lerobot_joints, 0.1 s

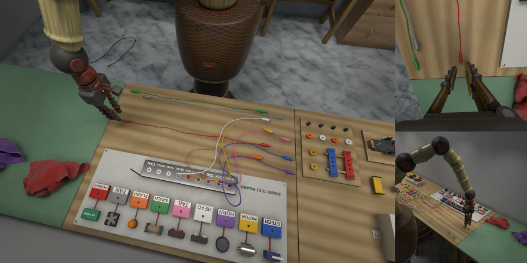R joints 33 43 12 99 0 26 58, 517 -321 67, 0 0 -100, 100 -1 0, 24. Torso joints 285. Base. Camera 817 70 680, -41 -9 -91, -18 98 -1
{"j1.pos": 33.4, "j2.pos": 42.5, "j3.pos": 11.5, "j4.pos": 99.3, "j5.pos": -0.4, "j6.pos": 26.5, "j7.pos": 57.6, "grip.pos": 18, "t1.pos": 284.6, "forward.pos": 0.0, "left.pos": 0.0, "turn_left.pos": 0.0}

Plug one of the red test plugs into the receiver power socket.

{"j1.pos": 31.6, "j2.pos": 43.4, "j3.pos": 12.8, "j4.pos": 99.8, "j5.pos": -0.5, "j6.pos": 24.0, "j7.pos": 59.4, "grip.pos": 15, "t1.pos": 284.6, "forward.pos": 0.0, "left.pos": -0.1, "turn_left.pos": 0.0}
